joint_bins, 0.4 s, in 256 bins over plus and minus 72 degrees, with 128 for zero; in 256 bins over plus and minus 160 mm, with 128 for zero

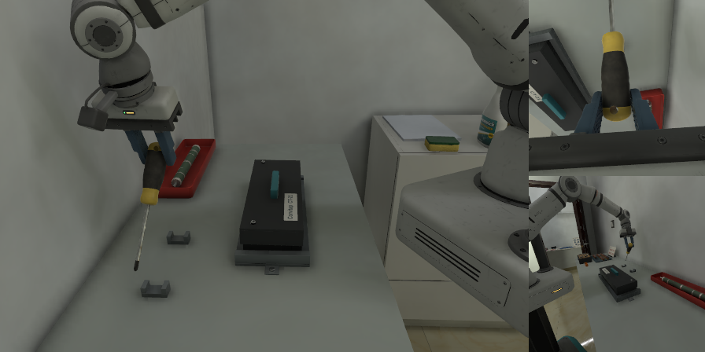R joints -77 45 69 -21 75 118, 280 599 189, 30 -21 -93, 56 83 0, 33. Torso joints 549. Base. Camera -323 661 422, 84 -35 -43, -39 -92 -2

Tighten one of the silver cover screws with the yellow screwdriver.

109 135 127 97 160 149 0 128 128 128 128
